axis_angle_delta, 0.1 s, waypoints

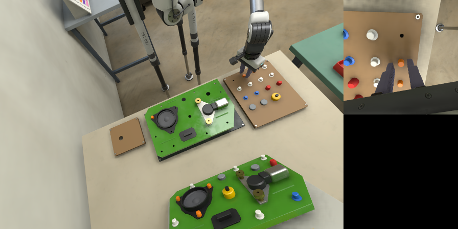R 595 210 27, 1 -1 -100, -97 -23 0, 26. Base. Camera 964 -179 705, -44 -2 -90, 37 91 -20

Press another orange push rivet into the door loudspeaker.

position: 0.0 0.0 -1.1; rotation: -0.59 0.81 0.00 0.5; gripper: 0.0
base: 0.0 0.0 0.0
